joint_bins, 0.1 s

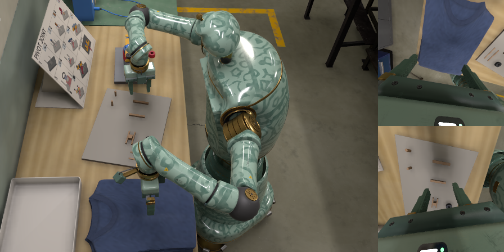R joints 106 31 -75 120 -130 131 127, 424 -99 940, 1 -2 -100, -99 -11 0, 56. L joints 151 76 -112 108 160 -139 86, 438 415 1025, 0 0 -100, 0 -100 0, 110. Torso joints 192. Base. Camera 500 1082 2164, -15 -62 -77, -99 15 7

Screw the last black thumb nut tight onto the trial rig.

127 113 123 121 127 122 120 129 128 128 128 128 128 128 128 255 128 128 128 128
